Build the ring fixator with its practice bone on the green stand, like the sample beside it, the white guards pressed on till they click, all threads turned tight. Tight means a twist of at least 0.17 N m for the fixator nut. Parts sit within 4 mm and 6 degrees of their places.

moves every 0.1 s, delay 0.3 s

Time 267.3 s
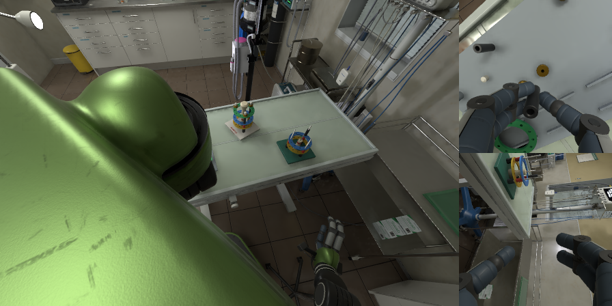C556 R584653274547517587508401515049t500466645i512533646m488533646e520644153 L428670396496600494544507589004t500511645i512490647m488489646e458649314 E552557

L565486491500515499500
L566487491500515500500
L566487491500515500500
L566488491500515499500
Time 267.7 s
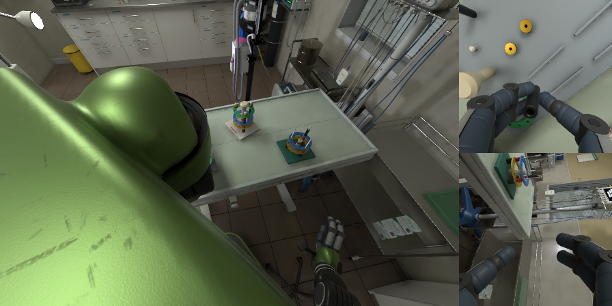C556 R584653274547517587508401515049t500466645i512533646m488533646e520644153 L451665393495600495560507580004t500511645i512491647m488489646e465651311 E552557

L565488491500515499500
L566489491500515499500
L566489491500515499500
L566490491500515499500
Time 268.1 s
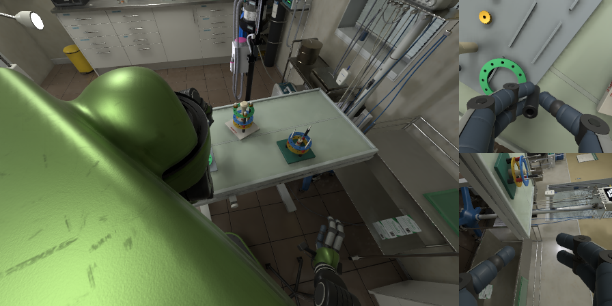C556 R584653274547517587508401515049t500466645i512533646m488533646e520644153 L474660390494600496574507567004t500511645i512491647m488489646e471652309 E552557

L565490491500514499500
L565490491500514499500
L565490491500515499500
L566491491500515499500
